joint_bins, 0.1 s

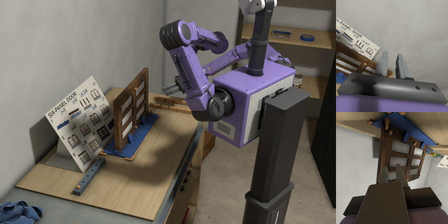R joints 101 38 47 89 52 -33 35, 604 -58 1014, 36 88 -31, -91 26 -32, 22. L joints 157 18 70 126 -60 -129 13, 435 87 1365, 90 43 -13, 43 -75 50, 23. Torso joints 830. Base. Camera -711 1219 1924, 62 -61 -49, -69 -72 3

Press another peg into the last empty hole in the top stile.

118 119 131 117 135 137 133 59 128 128 128 128 128 128 128 64 128 128 128 128
